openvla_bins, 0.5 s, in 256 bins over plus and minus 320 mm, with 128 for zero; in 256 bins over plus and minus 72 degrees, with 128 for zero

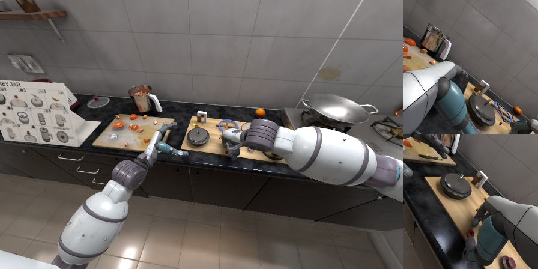R 127 81 651, 0 69 73, -32 -69 65, 16, tips 24 32 133, 26 84 135, 9 54 93. L -101 20 632, 86 -9 50, 39 75 -53, 119, tips 21 26 145, 30 -143 146, 6 -143 147. Base. Head 10 47. Camera 545, 0 -68 -73

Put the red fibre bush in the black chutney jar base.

128 130 130 128 128 128 35 128 128 128 128 128 128 128 128 128 128 128 128 128 128 128 255 128 128 128 128 128 128 128 128 128 128 128 128 128 128
